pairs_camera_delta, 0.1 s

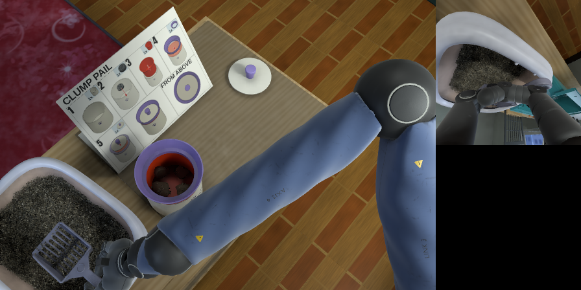R -279 299 952, -57 34 75, -4 90 -44, 0, tips 0 -2 164, 15 -27 118, -15 32 178. Base. Camera 1173, 0 -40 -92

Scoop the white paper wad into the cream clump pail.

position x=+0 y=+0 z=+0 rotation rx=+0.0 ry=-0.1 rz=+0.0 thumb thumb_x=+0 thumb_y=+5 thumb_z=-2 index index_x=+0 index_y=+0 index_z=+0 middle middle_x=+0 middle_y=-16 middle_z=-5 | base forward=+0 left=+0 turn_left=+0.0
